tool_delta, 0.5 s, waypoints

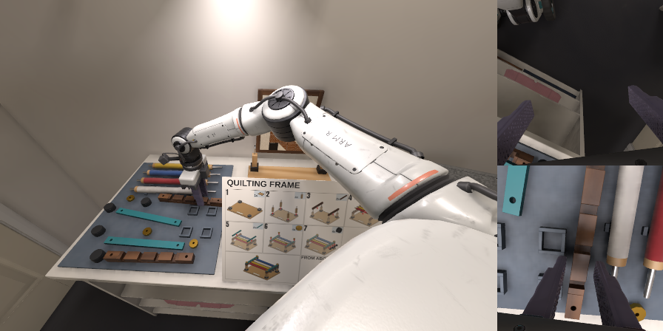R -180 511 412, 0 100 0, 10 0 99, 38. L -437 349 -81, 0 100 0, -82 0 -57, 128. Base. Head -34 40. Camera 553, 0 64 77, 100 0 0

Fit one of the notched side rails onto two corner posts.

R500500503500500500462 L500500500 B500500500 E501500
